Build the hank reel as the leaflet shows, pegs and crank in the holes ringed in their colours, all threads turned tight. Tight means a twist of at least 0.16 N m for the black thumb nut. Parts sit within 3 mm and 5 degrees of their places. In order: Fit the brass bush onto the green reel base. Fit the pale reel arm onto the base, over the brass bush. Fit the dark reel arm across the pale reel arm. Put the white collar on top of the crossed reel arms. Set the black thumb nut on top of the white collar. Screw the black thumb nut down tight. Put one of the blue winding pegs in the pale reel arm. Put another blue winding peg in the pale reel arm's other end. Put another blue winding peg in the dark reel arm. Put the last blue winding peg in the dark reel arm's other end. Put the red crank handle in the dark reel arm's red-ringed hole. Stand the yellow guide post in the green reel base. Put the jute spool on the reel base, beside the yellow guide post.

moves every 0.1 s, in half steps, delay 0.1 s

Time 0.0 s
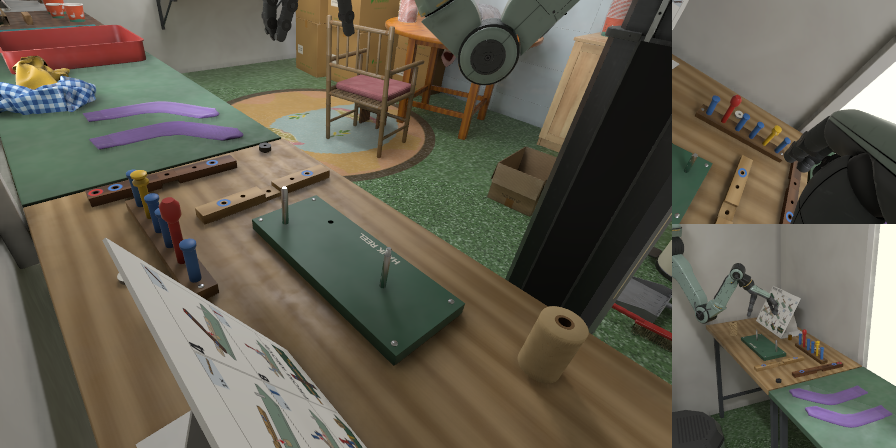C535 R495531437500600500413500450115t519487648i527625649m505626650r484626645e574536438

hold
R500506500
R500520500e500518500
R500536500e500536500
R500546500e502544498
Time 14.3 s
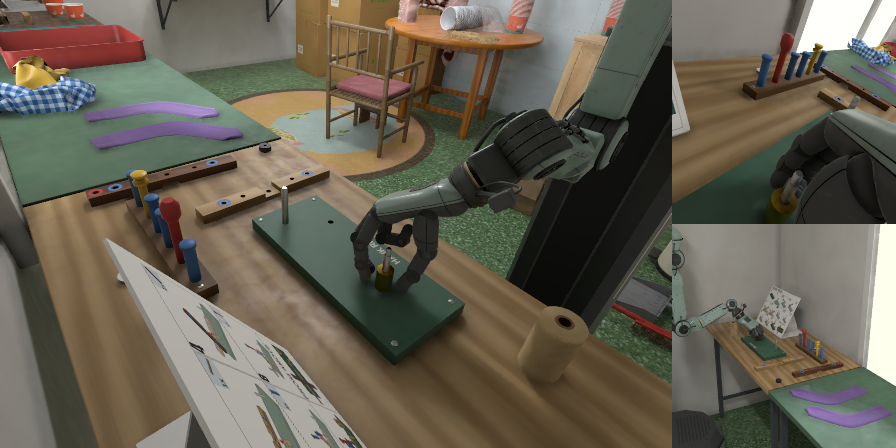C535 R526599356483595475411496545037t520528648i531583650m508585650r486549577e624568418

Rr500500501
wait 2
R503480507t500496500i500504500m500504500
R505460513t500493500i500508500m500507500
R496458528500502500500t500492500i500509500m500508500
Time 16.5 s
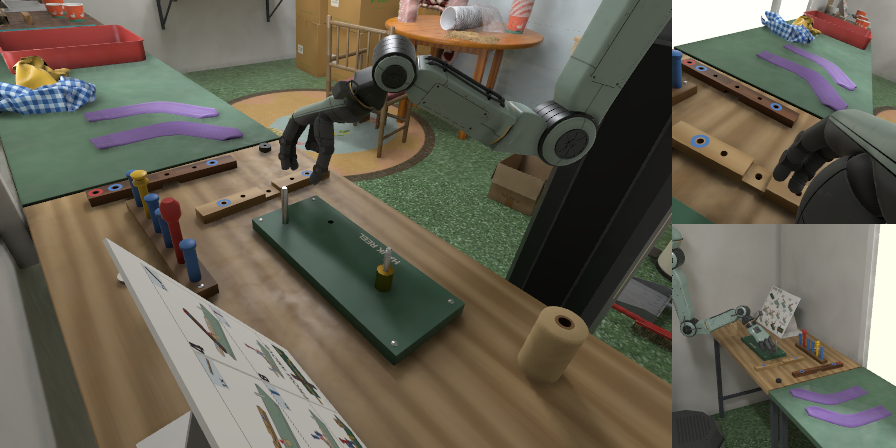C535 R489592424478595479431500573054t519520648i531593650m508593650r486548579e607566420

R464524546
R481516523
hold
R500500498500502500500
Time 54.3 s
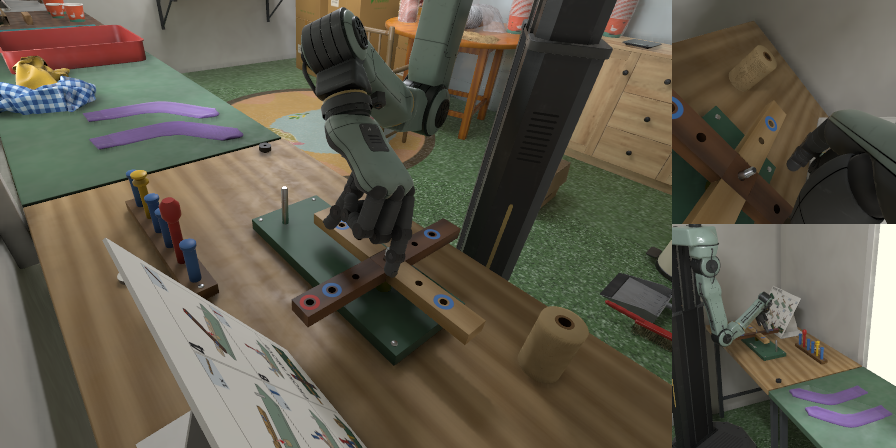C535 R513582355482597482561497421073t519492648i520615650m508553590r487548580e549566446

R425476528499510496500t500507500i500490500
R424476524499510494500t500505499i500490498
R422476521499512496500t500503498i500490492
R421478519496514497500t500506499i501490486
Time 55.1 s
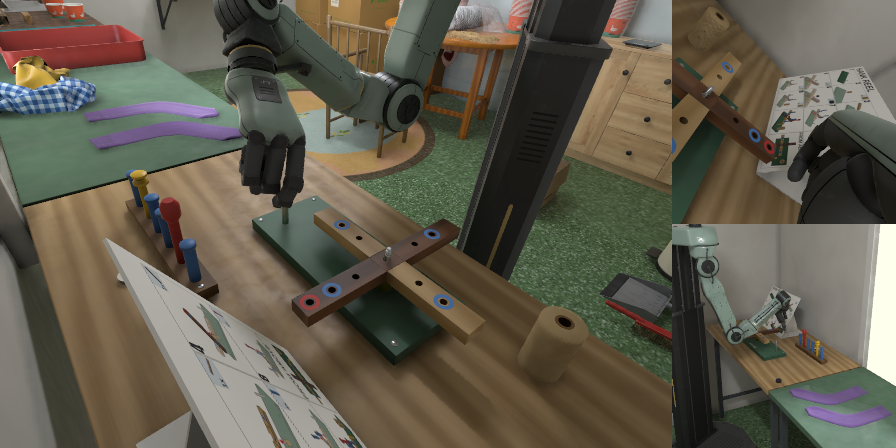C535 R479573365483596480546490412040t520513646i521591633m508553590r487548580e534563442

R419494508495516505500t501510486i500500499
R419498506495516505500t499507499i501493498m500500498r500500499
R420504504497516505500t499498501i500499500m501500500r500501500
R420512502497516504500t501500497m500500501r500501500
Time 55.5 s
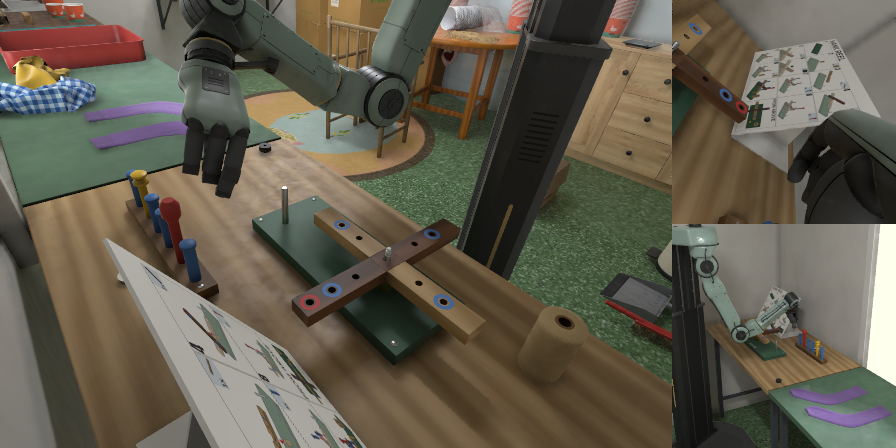C535 R461572367479595479536487407026t521524633i522586630m508553589r487548579e526560441

R421518498500514498500t501506496i501495499m500500499r500500499
R421526497505514495500t501499497i500501500m499500500r500499500
R424536491509514487500t500499499i500501500
R431544488512514482500t500498499i499504501m500500501r500500501
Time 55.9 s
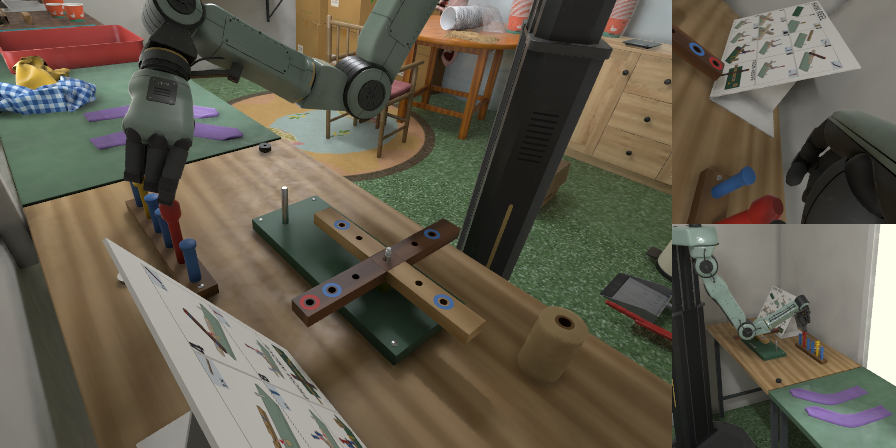C535 R443577367480596483525488404025t522525630i523585630m508552589r487548579e516556439

R440550486514512482500
R448552486513512484500
R460556484513510484500
R467562483511508488500
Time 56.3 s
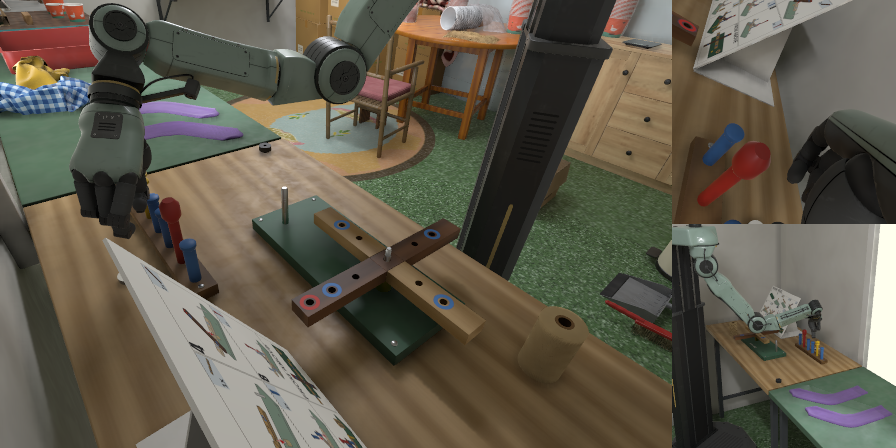C535 R431588364493600494515495401026t522525629i522587630m508553590r487548580e503547433

R473564484508508491500
R481564484505508495500
R488552487502506498500
R495526493
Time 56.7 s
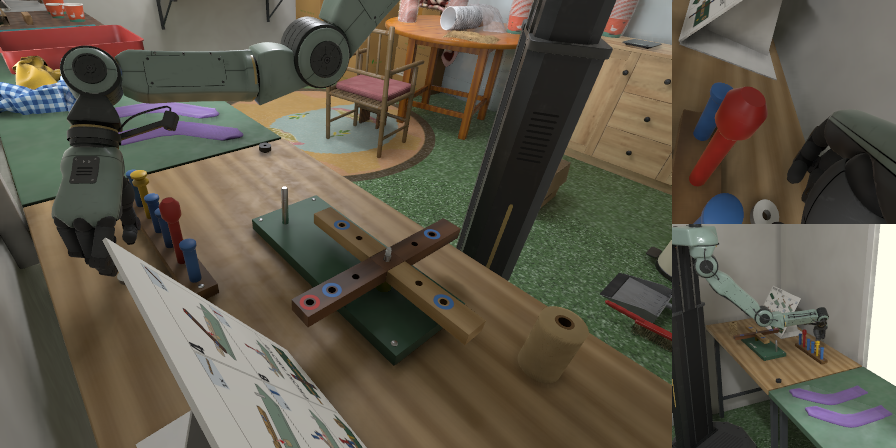C535 R425602361500600500509500400026t522525629i522587630m508553590r487548580e495539429

R501506496
hold
R502500500500500500500
hold
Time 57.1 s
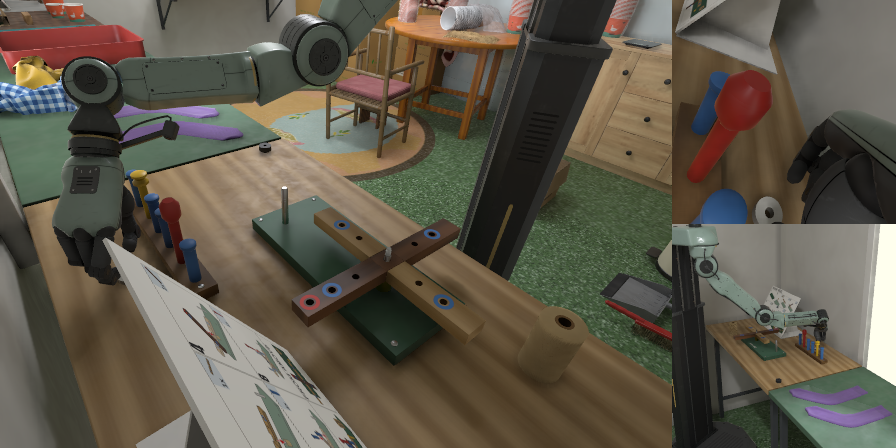C535 R425604361500600500508500400026t522525629i522587630m508553590r487548580e494538428

hold
R500518500
R500534500
R500536500
R500530500
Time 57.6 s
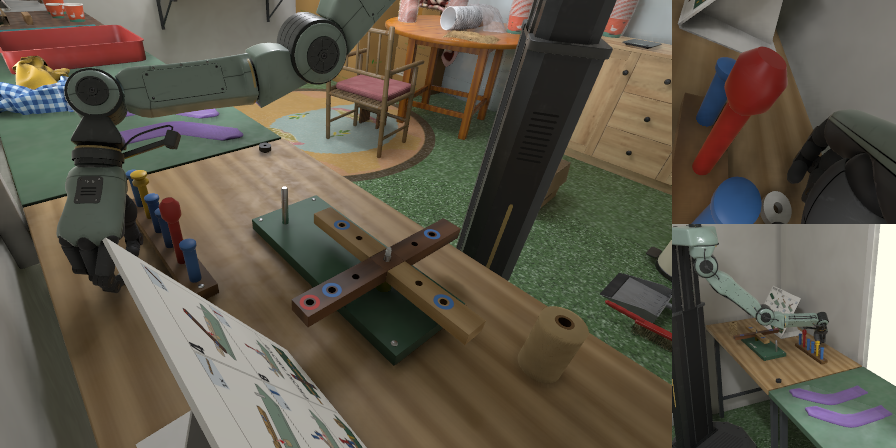C535 R425609361500600500508500400026t522525629i522587630m508553590r487548580e494537428

R500516500
R500504500
hold
Ri500501500
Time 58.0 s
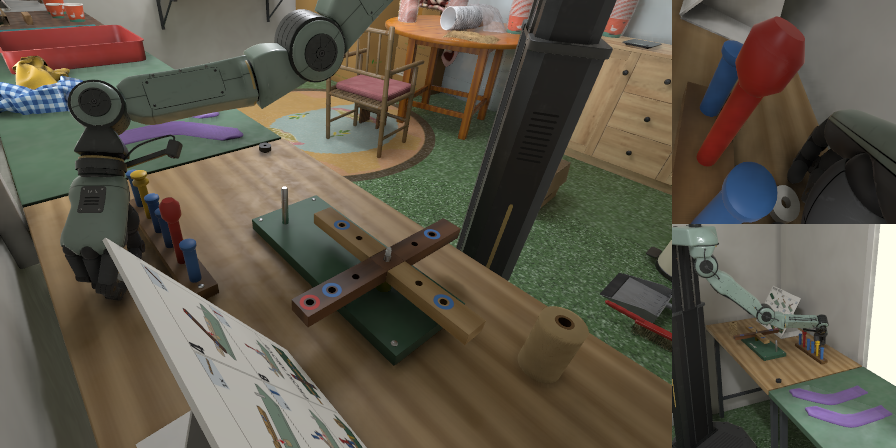C535 R425612361500600500508500400026t522525629i522587630m508553590r487548580e493536427

Rt500502500i500499500
Rt500505500i500496501
hold
Rt500504500i500495501
Ri501495500
Ri501495500
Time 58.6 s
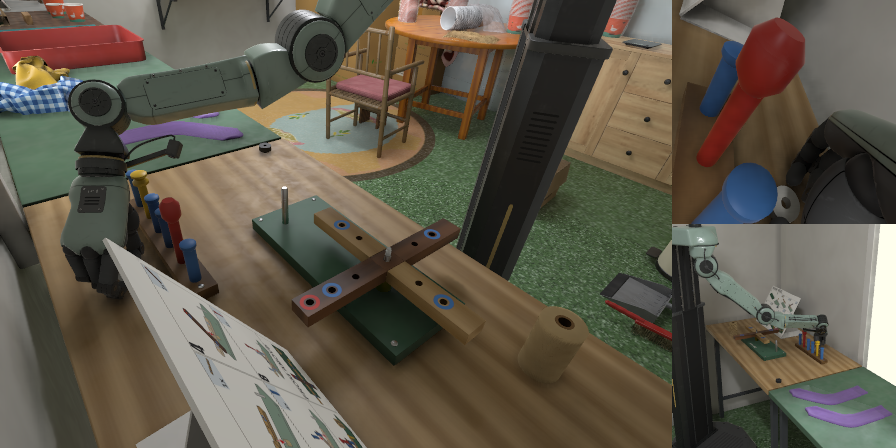C535 R425611361500600500508500400020t522529629i523584631m508553590r487548580e493536427

Rt501502500i501495500
Rt500503500i500495500
Rt500499500i500499500
Rt500501499i500498499m500500499r500500499
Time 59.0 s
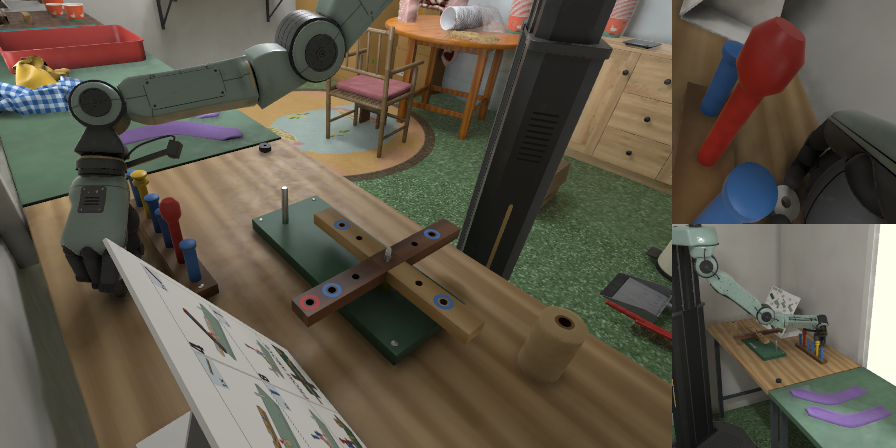C535 R425612361500600500508500400015t522531629i523578631m508553590r487548580e493536427

Rt501504498i501496498m500500496r500500496
Rt501506498i501495498
R500496498m500500496r500500496
R499470496t500506498i501493498m500500496r500500497
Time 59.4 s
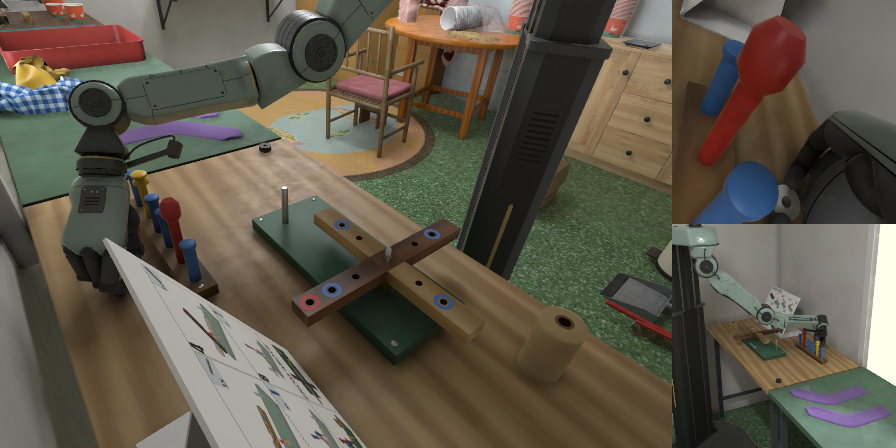C535 R425612361500600500508500400014t523532628i524578630m508553586r487548577e493536427

R496442489500500502500m500500496r500500497
R497422483497500505500m500500496r500500497
R504412480495500507500i501492497m500500496r500501497
R514418482490500510500
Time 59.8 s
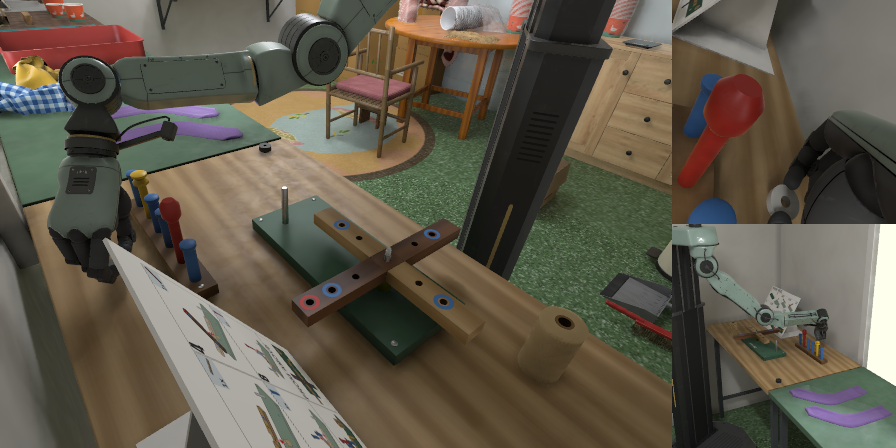C535 R424601358498600499508499400013t523533628i523578631m508553581r487548573e495538427

R524428482487500514500m500500497r500501497
R534438484487500516500
R546442485484500517500m500501498r500501497
R558448485482500517500
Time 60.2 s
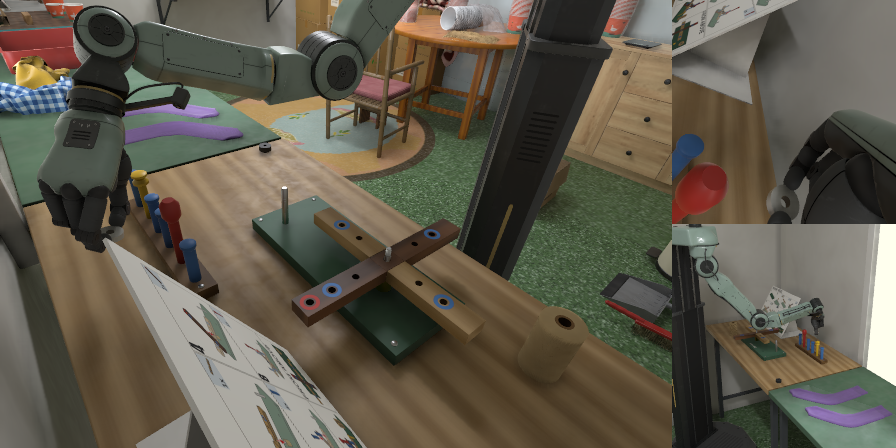C535 R429584354487599490509491401013t523533629i523578631m508553578r487550569e503545429

R570454485483500515500
R586462487484500509500t499505498m500501499r500501499
R598470487489498504500
R602480488494498499500
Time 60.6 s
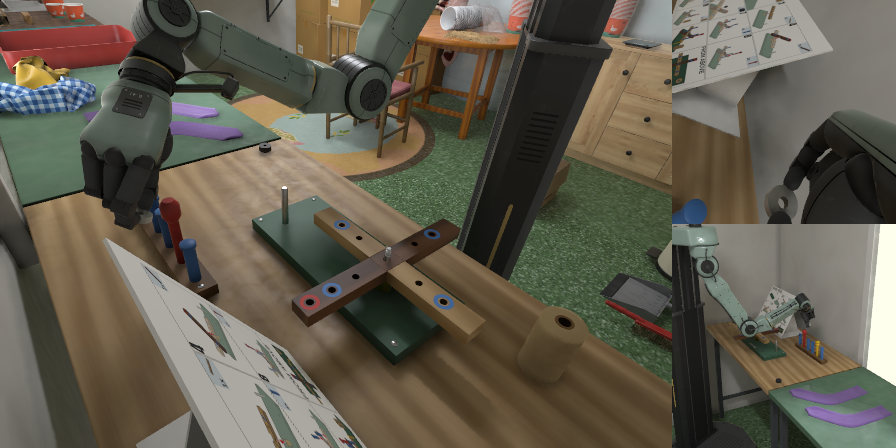C535 R444573351476595478510480403013t523533629i523577630m508554576r486551567e518555434

R606490491497500493500
R607500495498500491500
R604506498500498492500
R604510500502498490500
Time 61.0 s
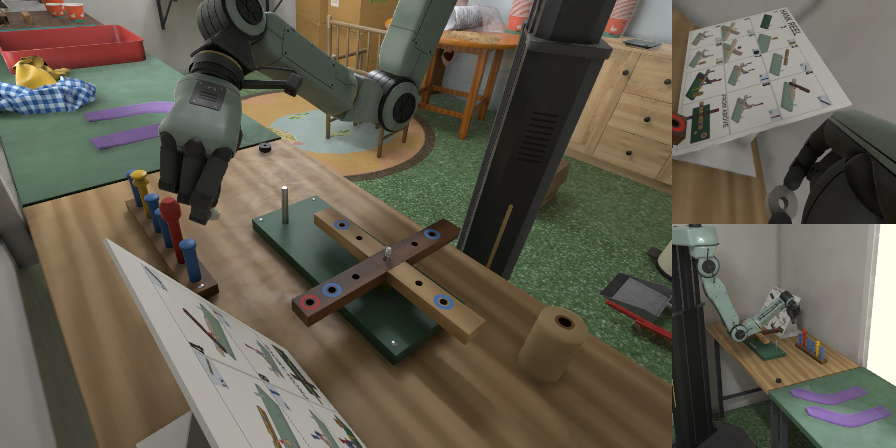C535 R470570348479595475510477403014t522533629i523577630m508555576r486551567e535563439

R604514500509498487500
R602518500516498483500
R600522502522500480500
R599526505524500480500
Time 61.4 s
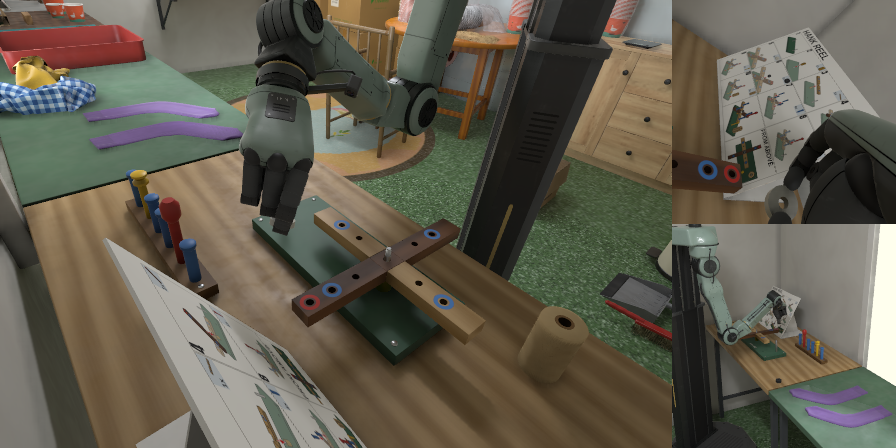C535 R490573349487597481509482402014t522533629i523577630m508555576r486551567e542565442

R598528511522500484500
R596530517516500489500
R589532522511500494500
R575530523507500495500
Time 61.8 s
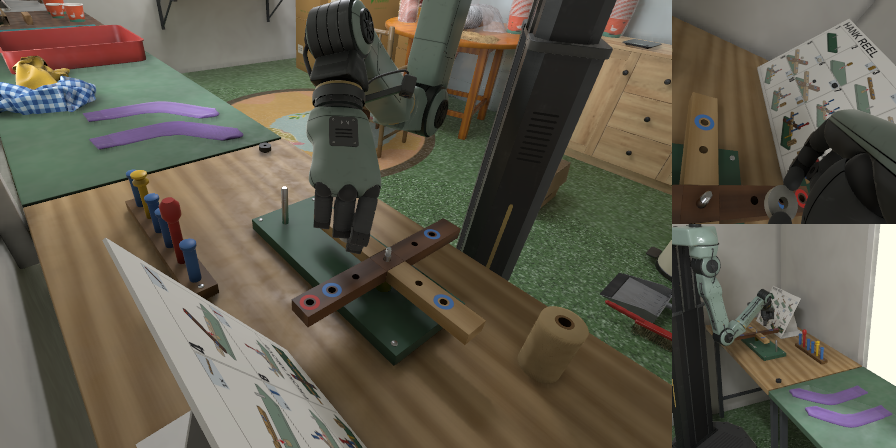C535 R513580351498600497507497400014t522533629i523577630m508555576r486551567e549566444

R551522518
R524512511
hold
hold
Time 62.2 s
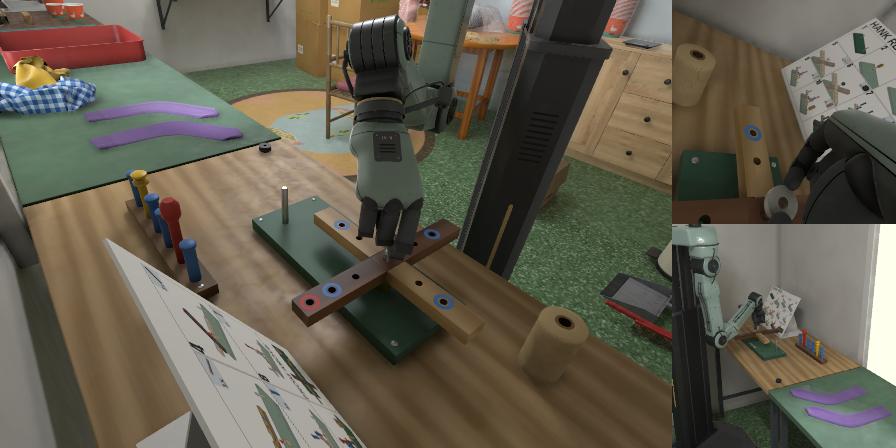C535 R525584355500600500507500400014t522533629i523577630m508555576r486551567e555567451

hold
hold
R499500496510500500500
R497502493521500498500
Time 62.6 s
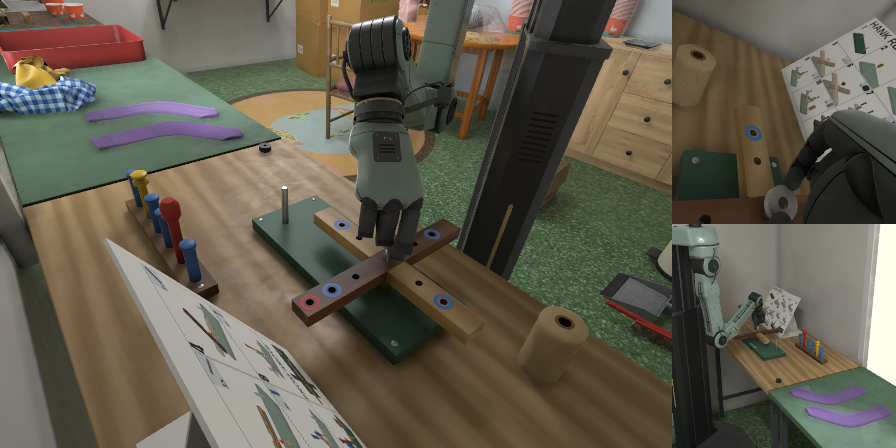C535 R524584355500600500507500400014t522533629i523577630m508555576r486551567e555567451

R497504495
R498506498
R500506502
R502508502
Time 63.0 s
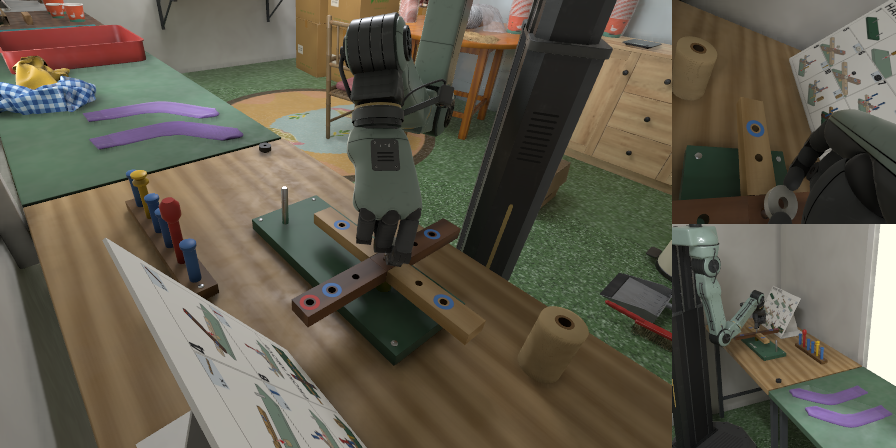C535 R524585355501600509507509401014t522533629i523577630m508555576r486551567e552566446

R500512500
R500514498
R500516500
R500516500
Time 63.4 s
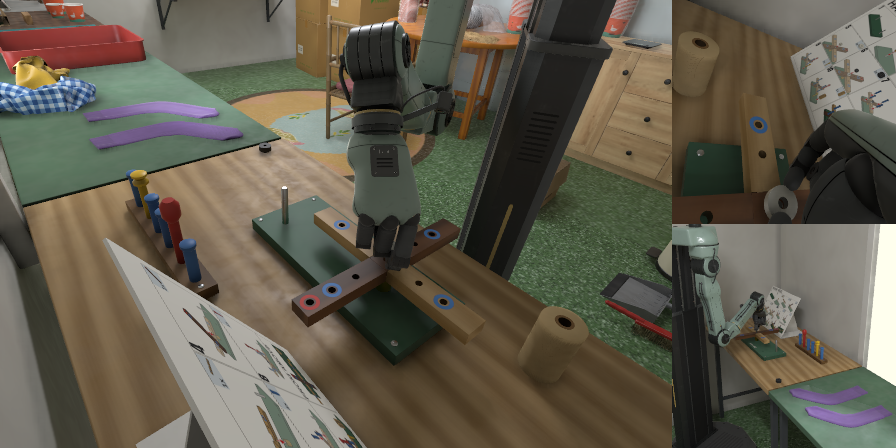C535 R524588355501600509507509401014t522533629i523577630m508555576r486551567e553567447

R500518500
R500516500
R500514500
hold
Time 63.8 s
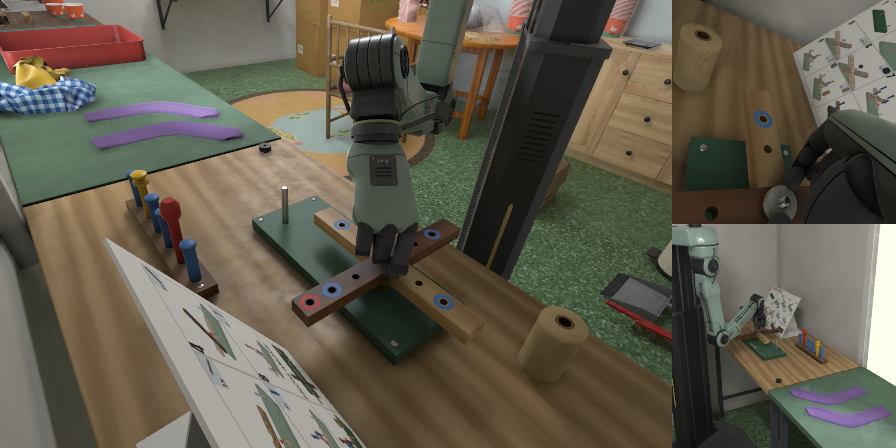C535 R524591355501600509507509401014t522533629i523577630m508555576r486551567e554567448

hold
R500500500
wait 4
R500500500
hold
hold
Rt500504498i501495498
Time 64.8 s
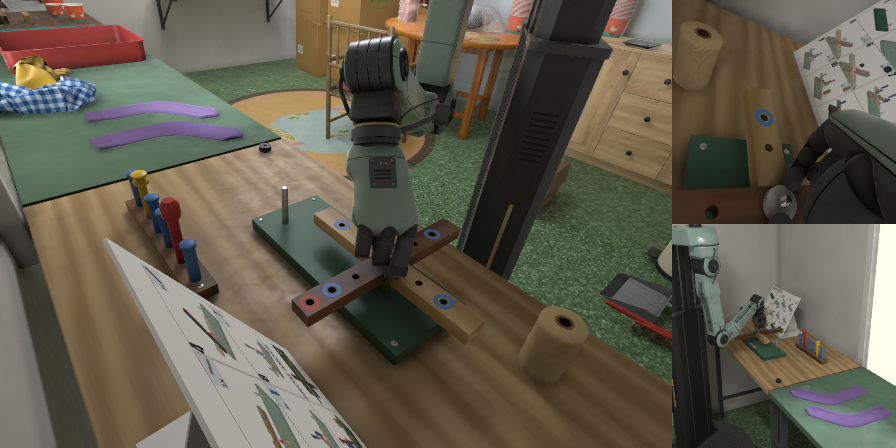C535 R524592355501600509507509401014t522533629i523577630m508555576r486551567e554567449

R500502500t500501500i500499500
R500504498t500499500i500501500
R500504498502500500500
Rt500498500i500501500
Rt500498500i500501500
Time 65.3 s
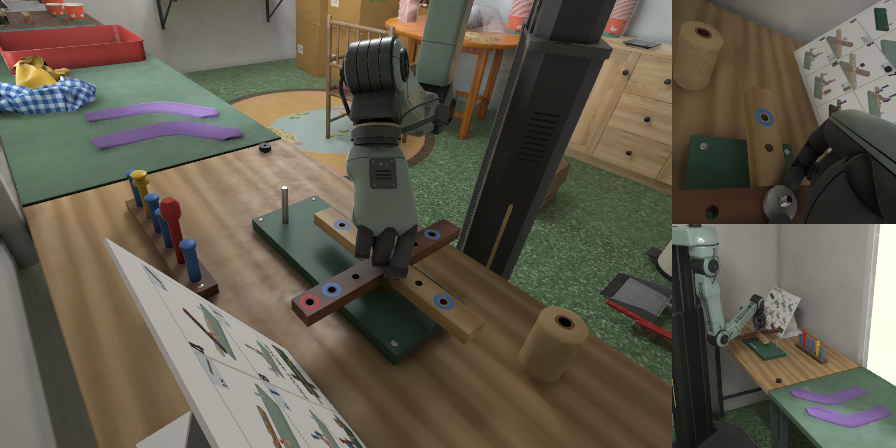C535 R524592355501600509507509401015t522532629i523578631m508555576r486551567e554567448

Rt500496501i499504500
Rt500492501i499510500m500499504r500498504
Rt500494500i498511500m500499507r500497507
Rt501498499i499509500m500500507r500498509
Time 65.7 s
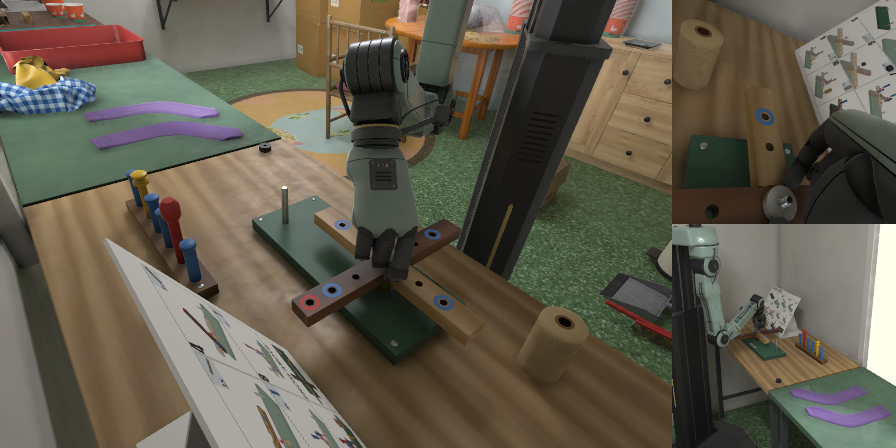C535 R524592355501600510507510401021t522528630i523582630m508554577r487551568e554567448

Rt500501499i499506500m500500507r500499507
Rm500499506r500500505
Rt500501500i500502501m500499505r500500503
Rm500499503r500500502
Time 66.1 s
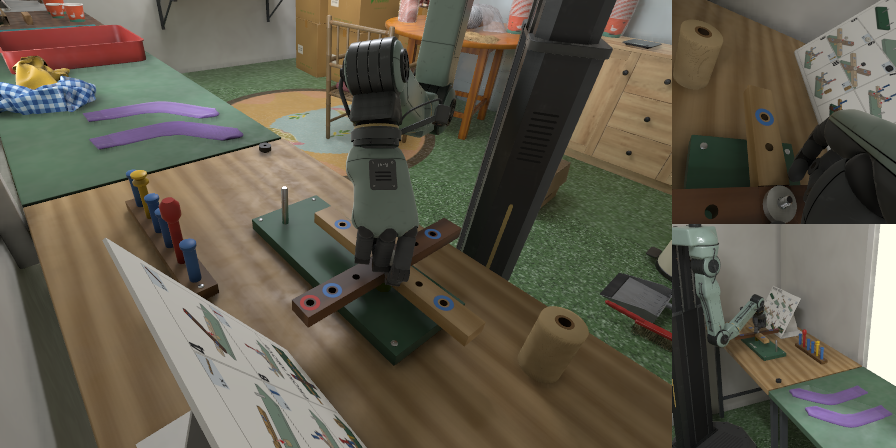C535 R524592355501600510507509401027t522525629i522590629m508553587r487548578e554567448

Ri500500502m500500502
Ri499499502
Ri500498501
Ri500498501
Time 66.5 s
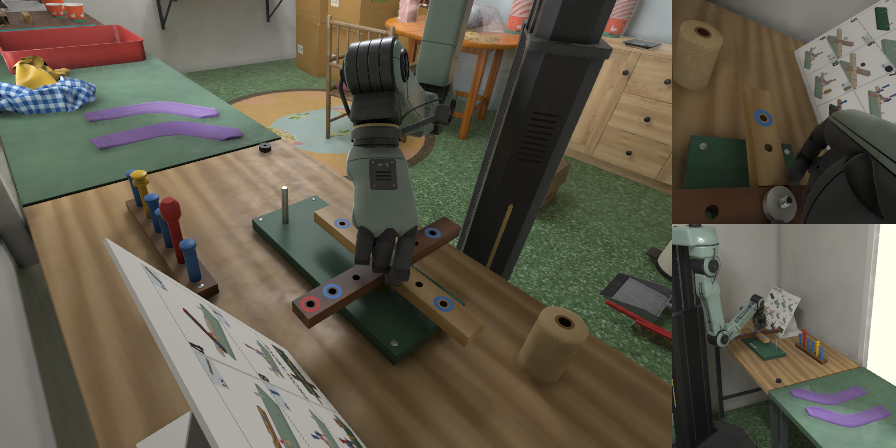C535 R524592355501600509507509401026t522526629i522589630m508553589r487548579e554567448

R500498502t500499500i500500501
R500478500
R492458500
R468456516498504502500t500499500i500499499
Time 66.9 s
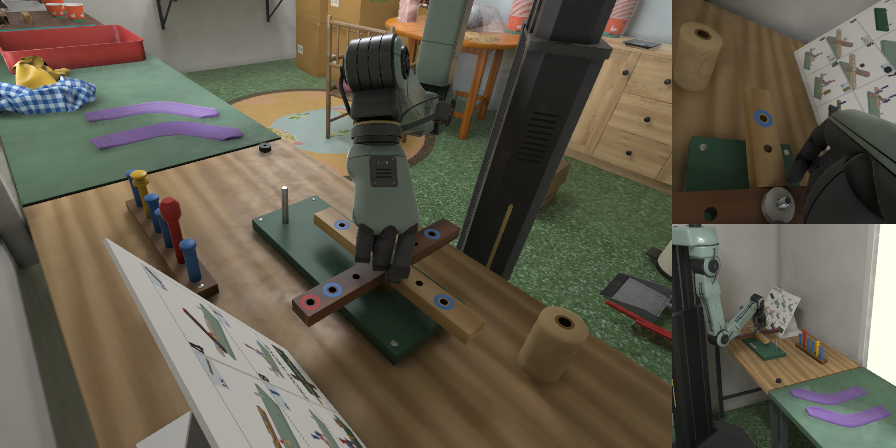C535 R524590355501600510507509401026t522526629i522589632m508553590r487548579e553567448

R442464535496508501500
R429474559491510502500
R428480575486512507500
R435486583484514511500
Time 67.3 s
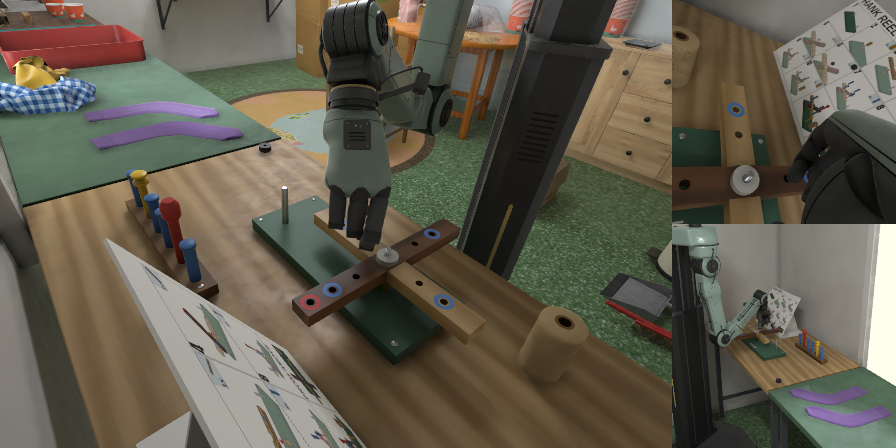C535 R513582362500600505502505400027t522525629i522588631m508553590r487548579e552567449

R442492586481516513500
R446496585479516514500
R449500584481516515500
R451502584485518513500
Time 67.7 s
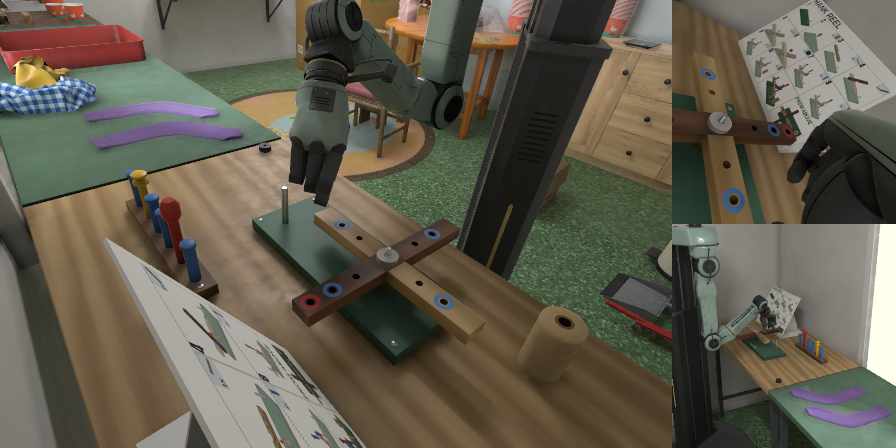C535 R499579380491599490491490401027t522525629i522588631m508553590r487548579e562568461

R452502586489520512500
R452504588496522509500
R449506592501522506500
R449508594503522505500
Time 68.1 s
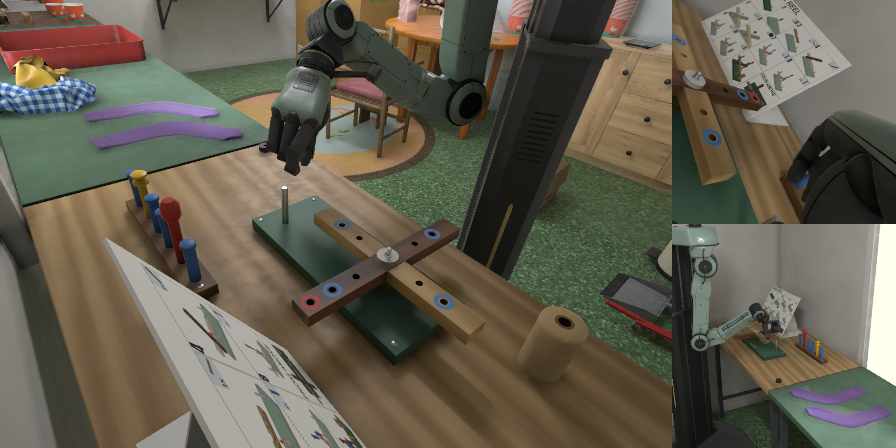C535 R488579399481597483478479405027t522525629i522588631m508553590r487548579e574566464

R450510596504524503500
R452512597506524501500
R452514597506522501500
R454516597507522497500
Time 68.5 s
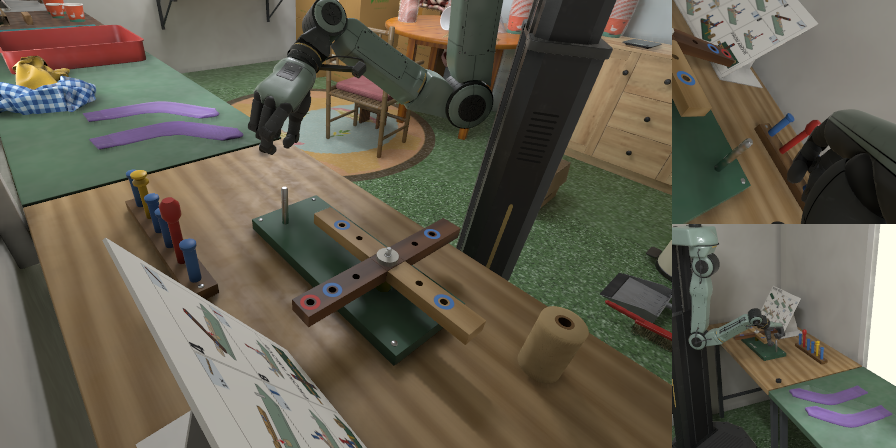C535 R477581420477597488462479410027t522525629i522588631m508553590r487548579e576566460

R454518597510524492500
R454518597511522486500
R456522597510520480500
R460526600509520477500
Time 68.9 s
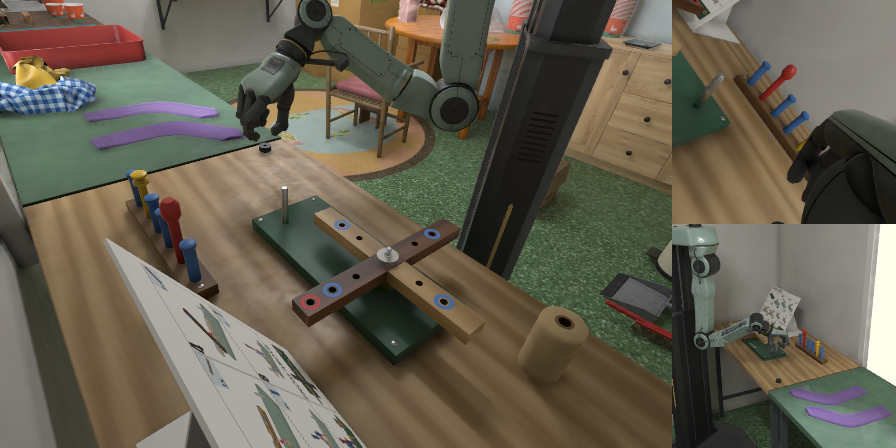C535 R467585445483598497445488417027t522525629i522588631m508553590r487548579e563568458

R466530601506518479500
R472536600504518482500
R483544596500516488500
R496550583500512492500
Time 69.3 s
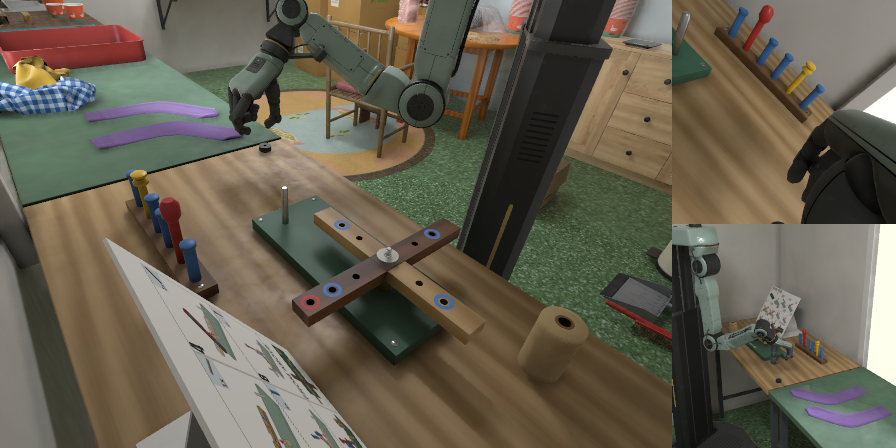C535 R461591464496600500435498424027t522525629i522588631m508553590r487548579e553567462

R508550561501510496500
R513540535
R508520512
R502504502
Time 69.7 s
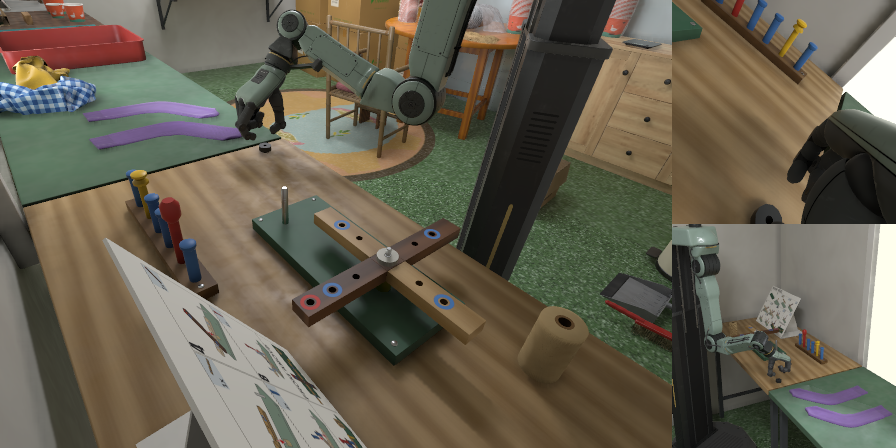C535 R462601478500600499429499429027t522525629i522588631m508553590r487548579e552567463

hold
hold
R500520502
R499540506
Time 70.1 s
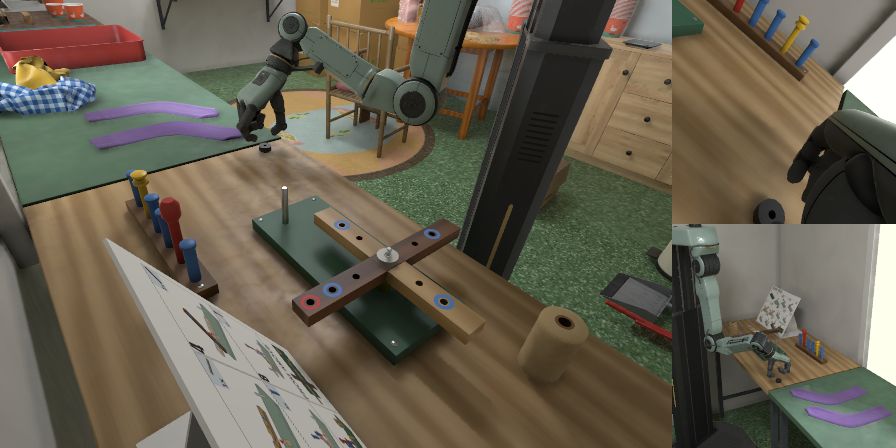C535 R462602478500600500429500429027t522525629i522588631m508553590r487548579e553567463

R499542506500502498500
R500536502
R500522500
hold
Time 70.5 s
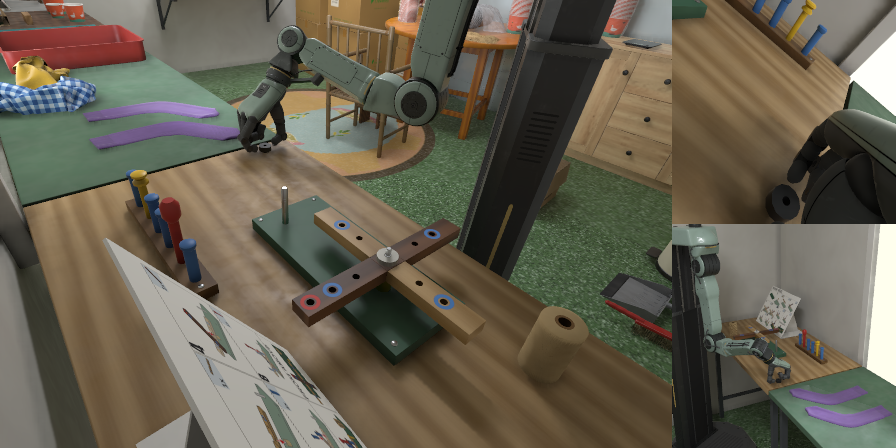C535 R462610479501600500429501430027t522525629i522588631m508553590r487548579e553567463

hold
Rt500502500i500498500
Rt500505500i501495500
Ri501495500
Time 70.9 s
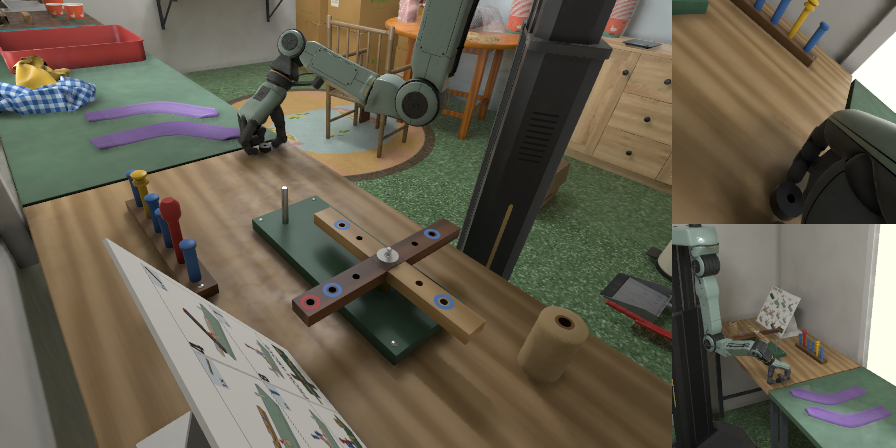C535 R462611479501600500429501430025t522526629i522587631m508553590r487548579e554567463

Rt500504500i501495500
Ri500495500
Rt500502500i500495500
Rt500502500i500495500
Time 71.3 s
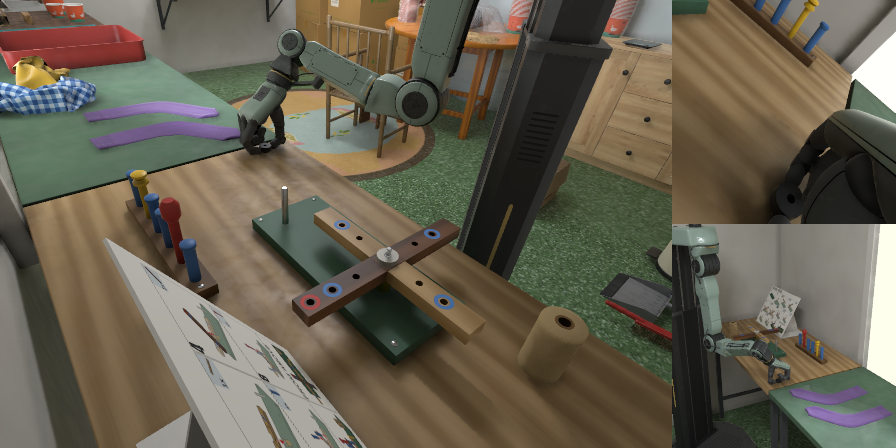C535 R462611479501600500429501430017t522530629i523580631m508553590r487548579e554567463

Rt500499500i500499500
Rt500501499i500498499m500500499r500500499
Rt501504498i501495498m500499496r500500497
R498496498t501507498i501493497r500500496
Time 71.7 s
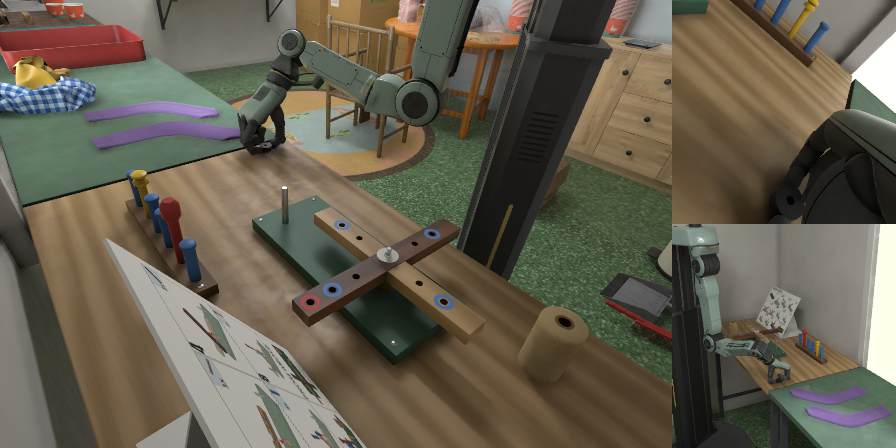C535 R462611479501600500429501430016t522531629i523578631m508553589r487548579e554567462

R495472495500498502500i501494497m500500496
R492446490500496502500t500507498i501492497m500500496r500500497
R490424478502494502500m500500496r500500497
R489414463501492504500m500500496r500500497
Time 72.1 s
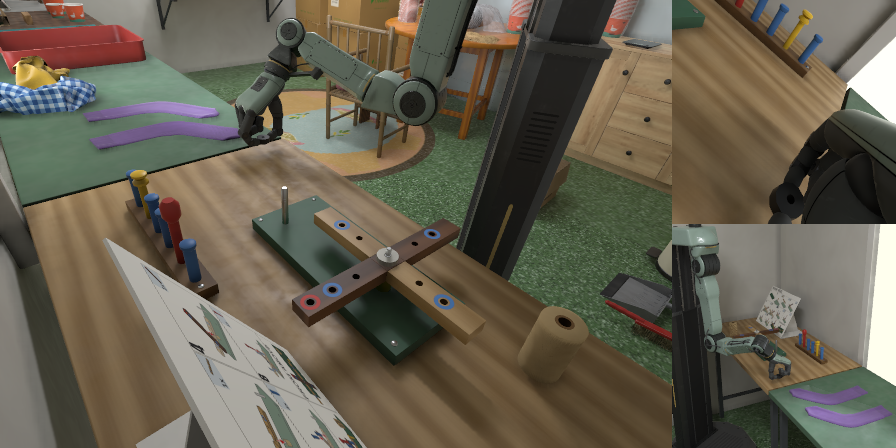C535 R461603478499600500430500428013t522533629i523577630m508552583r487548574e552567463

R496416446500490508500m500500496r500501497
R507422432500490512500m500500496r500501497
R517436424499488516500
R525448417496486518500m500501497r500501497
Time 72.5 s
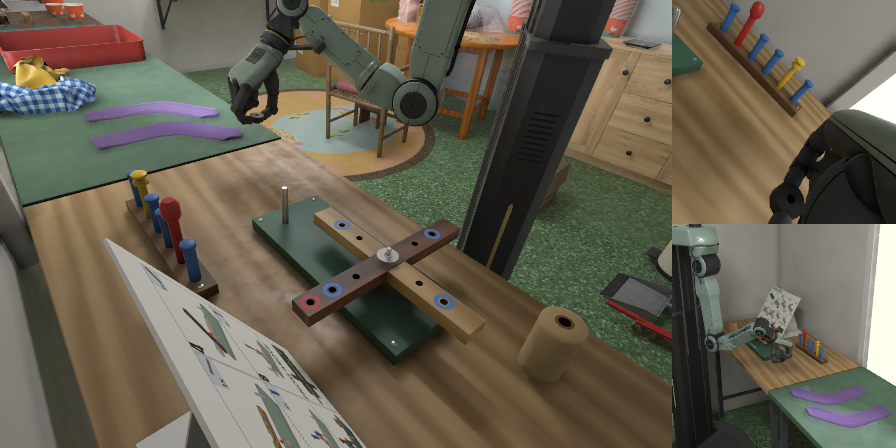C535 R461585465491600502436496424013t522533629i523578631m508552578r487549571e552567463

R530458410495486517500
R533468407495486517500
R537478407493486515500m500501499r500502499
R541484408492484511500
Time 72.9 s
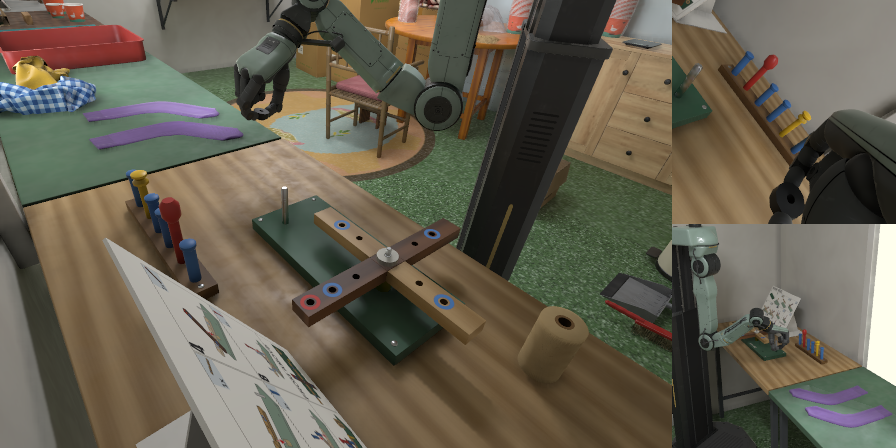C535 R467576445478598498445486417013t522533629i523578631m508553576r486550568e562568459

R541488408493484505500
R541494406494484501500
R543500407492482498500
R545502409493482496500
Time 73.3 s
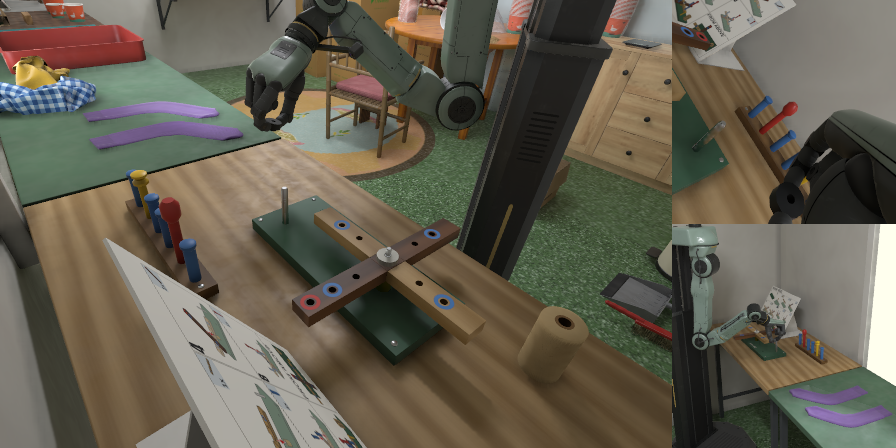C535 R476574424476597492456481412014t522533629i523578631m508554575r486552567e571567459

R547504409495484497500
R547508409495484497500
R549510410495482495500
R551512410498484491500
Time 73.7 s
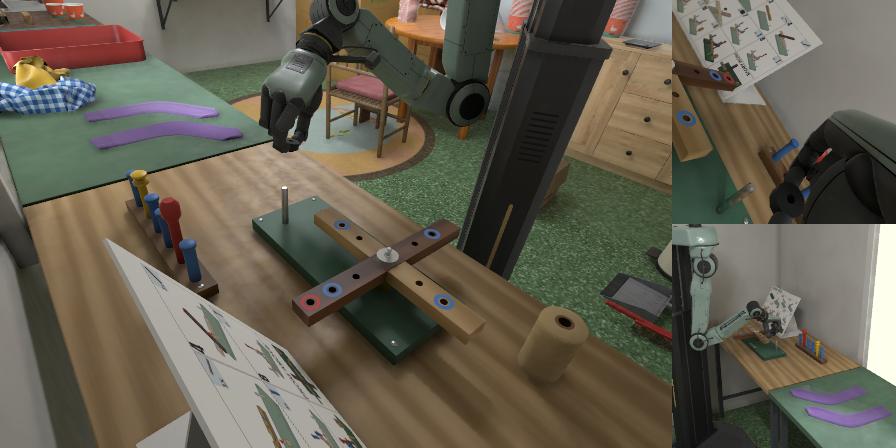C535 R486575404480597486467480408014t522533629i523578631m508554575r486552567e575566463

R550514414504484489500
R547514418507486487500
R547514416509486485500
R552516413511486486500
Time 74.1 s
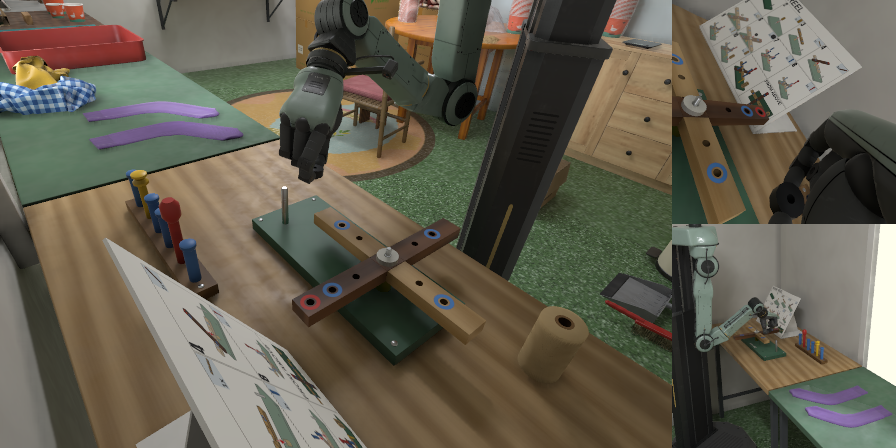C535 R497577385489599489476486404014t522533629i523578631m508554575r486552567e569567465

R558518414513488488500
R562520416512488490500
R565518421510488492500
R570518426505490493500
